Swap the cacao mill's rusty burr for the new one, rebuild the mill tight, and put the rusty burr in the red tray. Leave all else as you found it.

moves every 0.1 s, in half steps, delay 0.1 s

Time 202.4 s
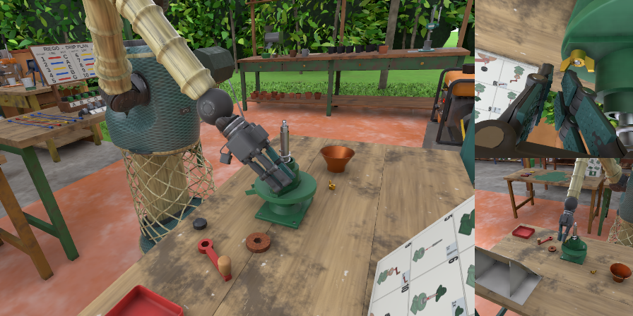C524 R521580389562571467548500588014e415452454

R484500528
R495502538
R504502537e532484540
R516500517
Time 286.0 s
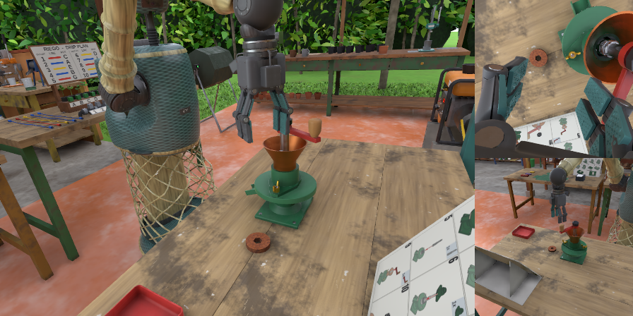C524 R511550385500600500589500546072e429452463

R484618473498458499500
R485620480498466499500
R485620480500470500500e499556446
R487610481500472500500e500556449
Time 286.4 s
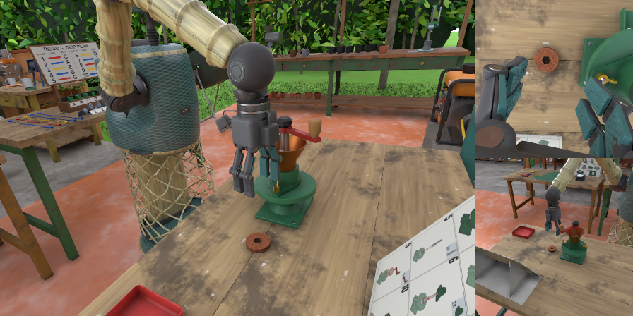C524 R507577378500600500567500574072e427463450

R490596484498476499500e502550459
R494570490498482499500e502536472
R495544496498490499500
R496520498498496499500
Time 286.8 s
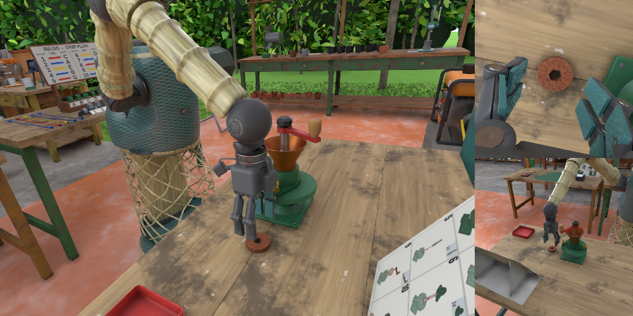C524 R504598374499600500552500585072e428474440

hold
hold
R502498501
R502502501
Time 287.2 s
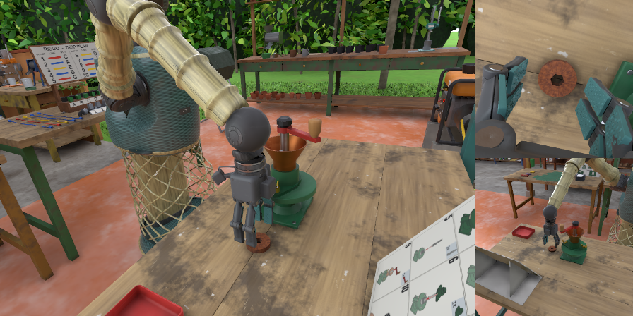C524 R504601374500600499551501586072e428475439

R505518504502498501500
R508536506503498499500
R507544503
R504538502
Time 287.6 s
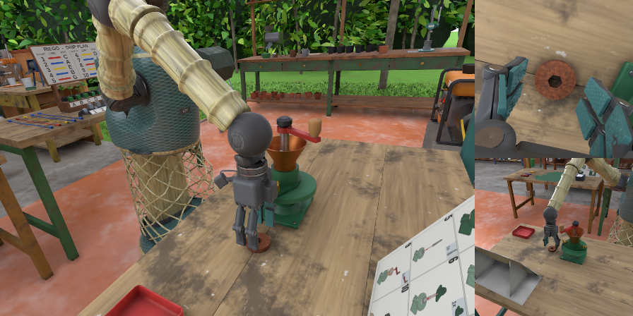C524 R505605375500600501550500587072e429478438

R502520501
hold
hold
R499498502500500500475
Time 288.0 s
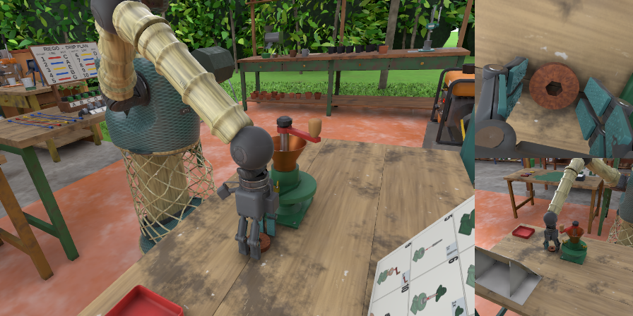C524 R506610375500600501550499587072e431481437

hold
hold
hold
hold
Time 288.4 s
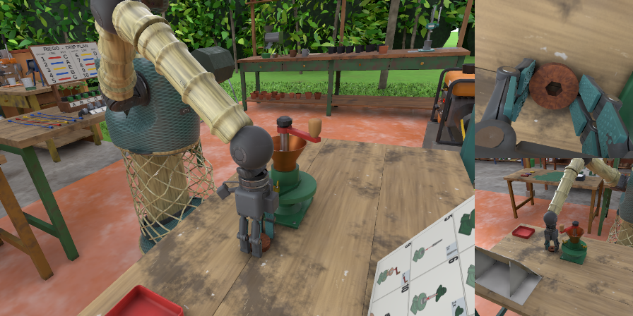C524 R505610375500600501550499587056e431481437

hold
R497484496
R489470490
R472466475
R454470458
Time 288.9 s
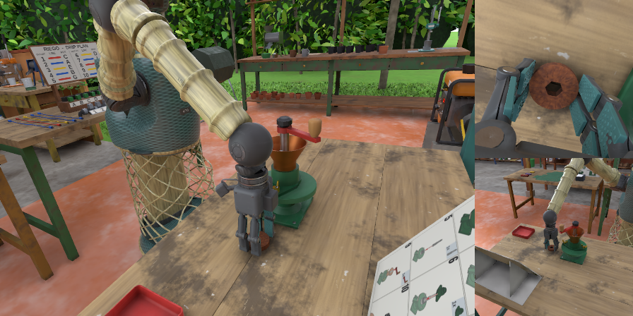C524 R504607374500600501550499587056e429479437

R435474436
R420474422
R413474418
R413474418
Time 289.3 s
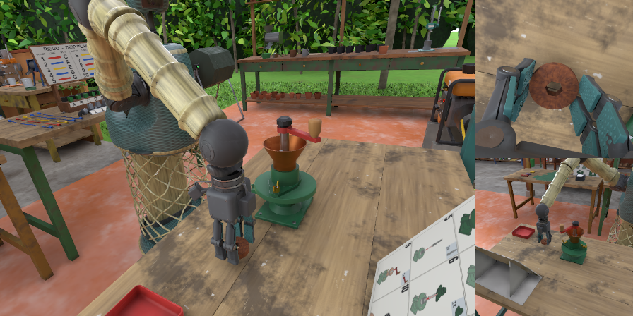C524 R491602360500600501550499587056e419479432

R413478418
R411482417e442520468
R412488416e445528467
R414494417e452532470
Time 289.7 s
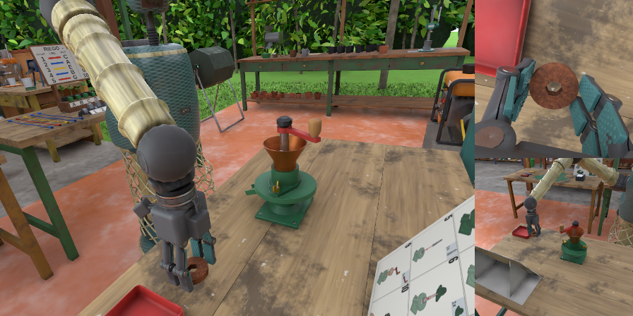C524 R471597342500600501550499587056e406482425

R421498424e459534474
R433498437
R449496453
R467496471
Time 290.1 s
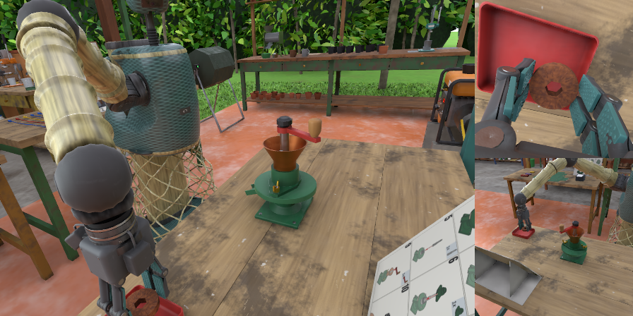C524 R452597324500600501550499587056e395491418

R486496487
hold
hold
hold
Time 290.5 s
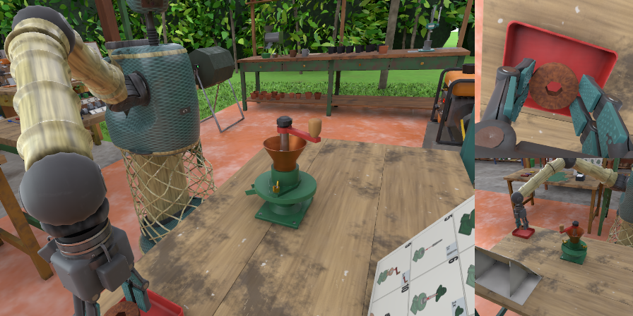C524 R449597321500600501550499587056e395492417

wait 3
R501494503
hold
hold
R502498501
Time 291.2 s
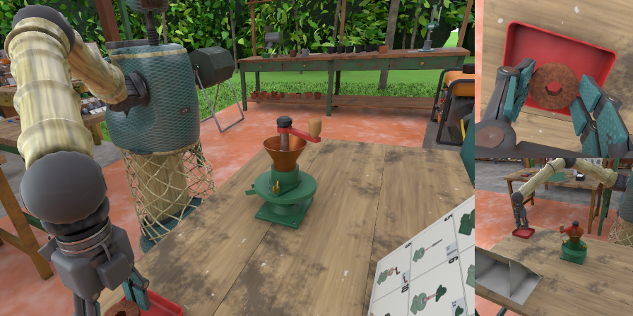C524 R449596321500600501550499587056e395491418

hold
R499506497
R497520492
R496534489
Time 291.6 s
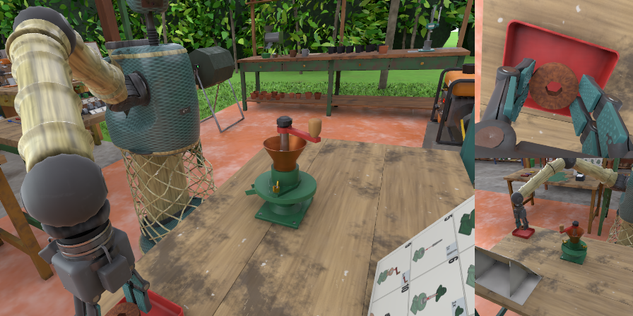C524 R449598320500600501550499587056e395492417

R495542491
R497540496
R500534500
R501522503
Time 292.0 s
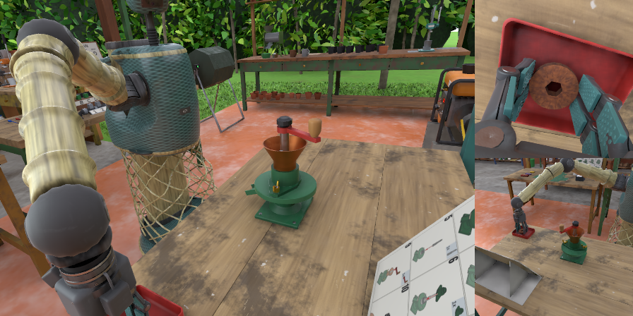C524 R448607318500600501550499587056e396498415

hold
R499500502
hold
hold
R502498501
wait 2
R499498502
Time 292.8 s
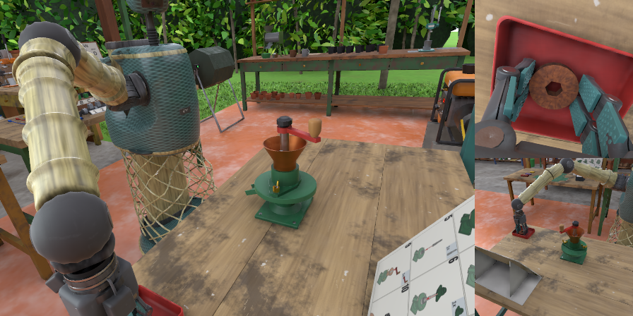C524 R448609318500600501550499587056e397500414

R499498502500500500514
hold
hold
hold
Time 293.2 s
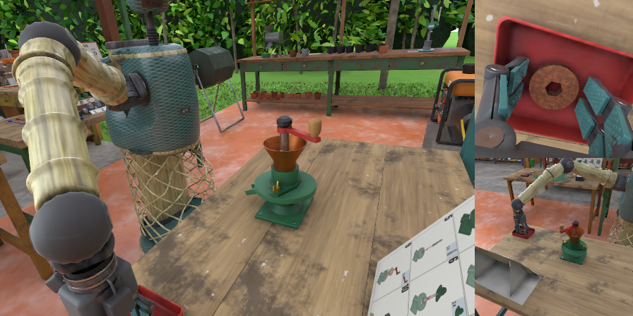C524 R448609319500600501550499587070e397500414

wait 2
R502480501
R502456501
R499424502
R499404502
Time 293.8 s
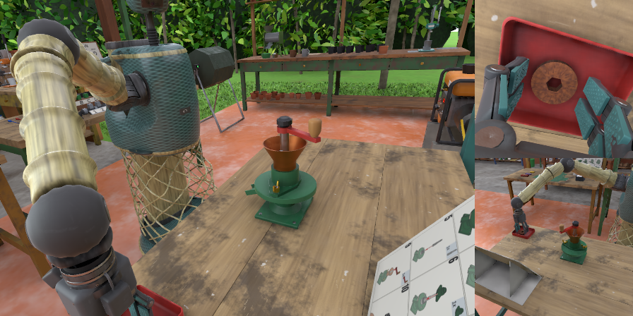C524 R448605318500600501550499587070e396498415

R501396503
R501402503
R500424500
R500450500
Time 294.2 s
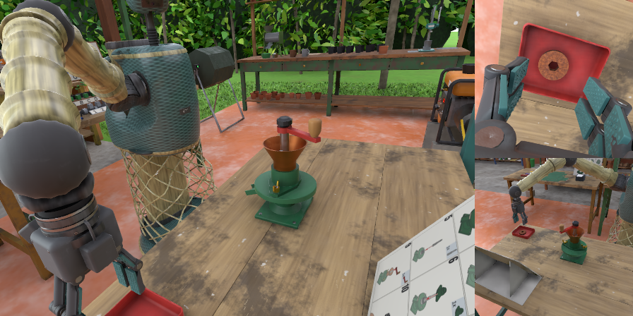C524 R448584319500600501550499587070e394488419

R502478501
R501492503
hold
hold
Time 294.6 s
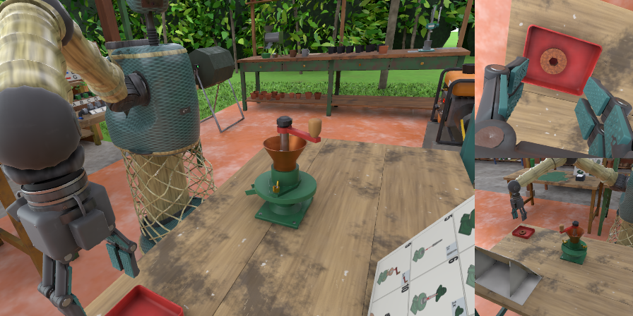C524 R448577318500600501550499587070e394485421

hold
hold
hold
hold
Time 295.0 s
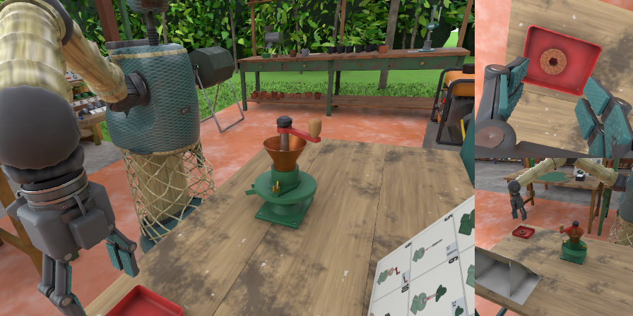C524 R448577318500600501550499587070e394485421

hold
hold
hold
hold
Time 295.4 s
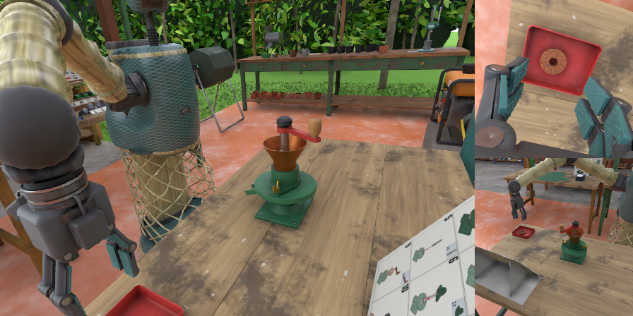C524 R448577319500600501550499587070e394485421

done
